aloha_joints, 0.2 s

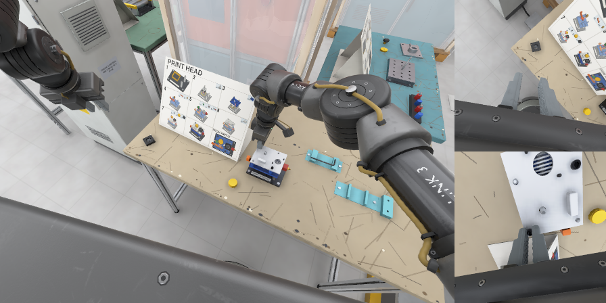R joints 84 -16 -122 40 -65 19 75, 602 10 962, 0 0 -100, -97 23 0, 8. L joints 139 68 -132 133 -79 -8 -8, 437 464 1194, 36 15 -92, 39 -92 0, 27. Torso joints 894. Base. Head 14 55. Camera 120 18 1579, 55 14 -82, 25 -97 0
[2.418, 1.191, -2.312, 2.315, -1.373, -0.144, -0.133, 0.24, 1.469, -0.272, -2.132, 0.694, -1.133, 0.332, 1.301, 0.08, 0.894, 0.000, 0.000, 0.000, 0.251, 0.961]

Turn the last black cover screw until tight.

[2.418, 1.191, -2.312, 2.315, -1.373, -0.144, -0.133, 0.24, 1.417, -0.276, -1.970, 0.587, -1.242, 0.207, 1.723, 0.00, 0.894, 0.000, 0.000, 0.000, 0.252, 0.961]
